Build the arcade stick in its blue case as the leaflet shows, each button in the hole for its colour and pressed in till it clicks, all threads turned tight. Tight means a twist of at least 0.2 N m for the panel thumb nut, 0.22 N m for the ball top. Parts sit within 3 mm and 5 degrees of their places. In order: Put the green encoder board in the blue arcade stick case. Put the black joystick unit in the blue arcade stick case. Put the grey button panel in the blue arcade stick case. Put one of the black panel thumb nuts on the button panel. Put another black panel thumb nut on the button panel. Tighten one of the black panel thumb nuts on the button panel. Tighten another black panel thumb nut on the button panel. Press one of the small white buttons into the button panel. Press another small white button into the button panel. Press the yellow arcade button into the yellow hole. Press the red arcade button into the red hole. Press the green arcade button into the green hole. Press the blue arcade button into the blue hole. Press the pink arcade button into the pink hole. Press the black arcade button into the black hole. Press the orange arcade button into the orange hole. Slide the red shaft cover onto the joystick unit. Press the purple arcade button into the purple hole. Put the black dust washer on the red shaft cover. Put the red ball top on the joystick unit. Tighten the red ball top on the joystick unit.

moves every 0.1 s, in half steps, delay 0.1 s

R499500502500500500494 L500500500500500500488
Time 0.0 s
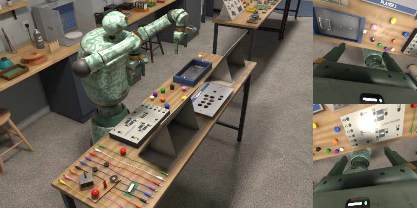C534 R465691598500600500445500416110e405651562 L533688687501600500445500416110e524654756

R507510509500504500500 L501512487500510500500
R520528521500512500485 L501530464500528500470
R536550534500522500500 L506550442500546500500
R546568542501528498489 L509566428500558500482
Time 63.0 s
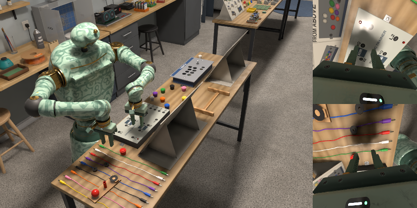C534 R428735519500600500410500544038e358673518 L465735555500600500408500538038e481689627

B504487491
B507475483
B510461474
B512451467
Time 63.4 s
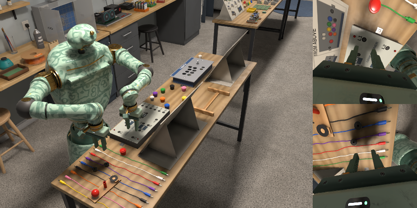C534 R419735509500600500412500548038e350673512 L458735544500600500409500542038e476689616

B514447464
B514447465
B512453468
B509463475
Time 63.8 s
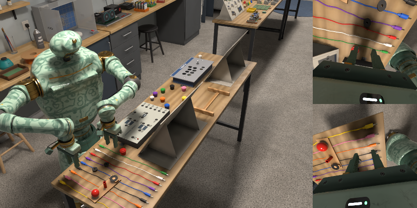C534 R392735484500600500418500557038e324673495 L433735514500600500414500551038e461689585

B506476484
hold
hold
hold
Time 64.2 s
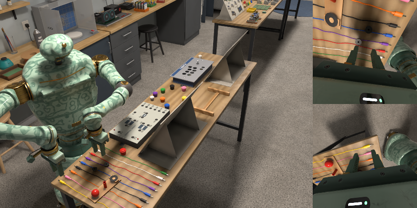C534 R381735476500600500420500560038e310673487 L424735505500600500416500555038e451689571

hold
hold
hold
hold
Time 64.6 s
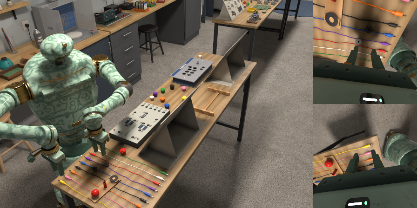C534 R381735476500600500420500560038e310673487 L424735505500600500416500555038e451689571

hold
hold
L492518488
L485538479
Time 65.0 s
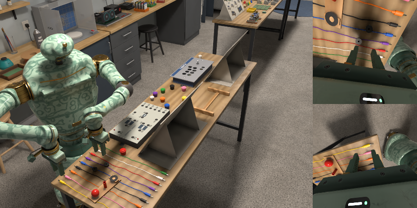C534 R381735476500600500420500560038e311673487 L424735504500600500416500555038e452689571

L484548481
L491546490
L498530499
hold
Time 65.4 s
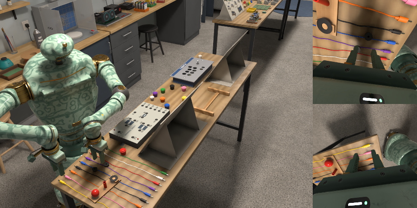C534 R381735476500600500420500560038e311673487 L421745501500600500416500555038e446694569

hold
hold
hold
L517490500
L533486503
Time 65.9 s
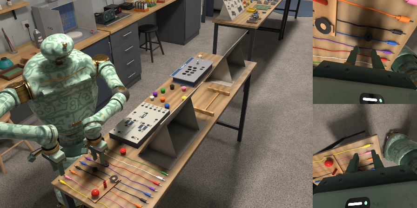C534 R381735476500600500420500560038e311673487 L421746501500600500416500555038e446695569

L538496502
L531508504
L516508502
hold
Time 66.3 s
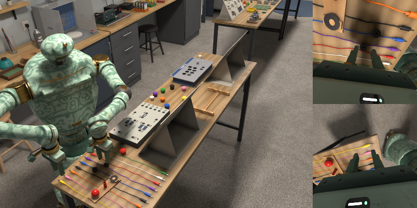C534 R381735476500600500420500560038e311673487 L428745501500600500416500555038e449695571

hold
hold
hold
L501516503
L501534503
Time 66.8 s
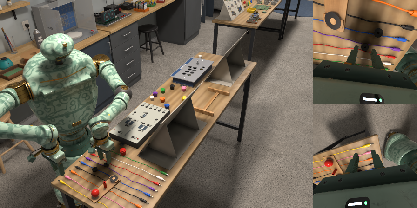C534 R381735476500600500420500560038e311673487 L429746501500600500416500555038e450695571

L499538502
L497528501
L499514502
L499504502
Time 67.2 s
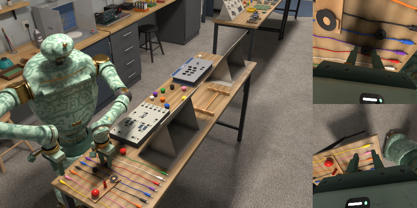C534 R381735476500600500420500560038e311673487 L429753502500600500416500555038e449699571

hold
hold
L500498500500500500462
hold
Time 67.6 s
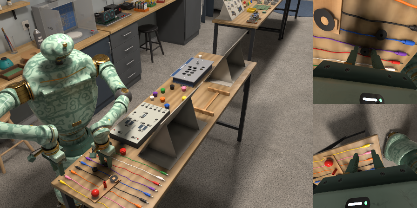C534 R381735476500600500420500560038e311673487 L429753502500600500416500555038e449700571

hold
hold
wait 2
L507482509500496500500
L514466519500486500500
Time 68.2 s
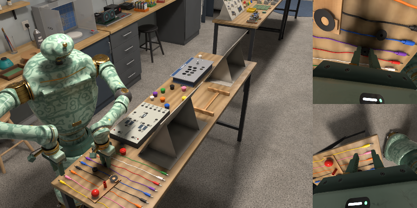C534 R381735476500600500420500560038e311673487 L429753502500600500416500554023e449700571

L524462527500456500500
R503500503 L530466532502428501500
R520504514 L536468538502416501500
R539508531 L541468544502412501500
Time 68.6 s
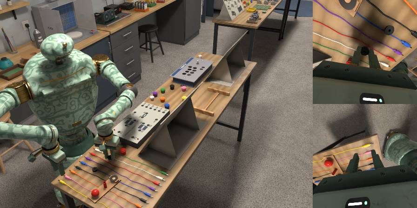C534 R382735476500600500420500560038e311673487 L435745507500600499402500519023e457695575

R559516545 L543468548502414501500
R573524555 L543466548502412501500
R577526556 L542466545502412501500
R574528553 L542468545502412501500
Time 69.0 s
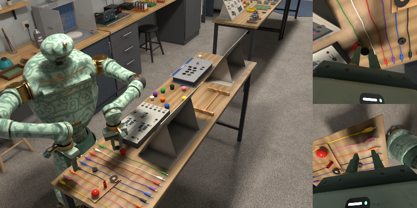C534 R395739486500600500420500560038e322675487 L444739517500600499410500456023e468687584

R558528543 L543466548502412501500
R536526529 L542466547502414501500
R516516513 L539468543502418501500
L536472538502426501500
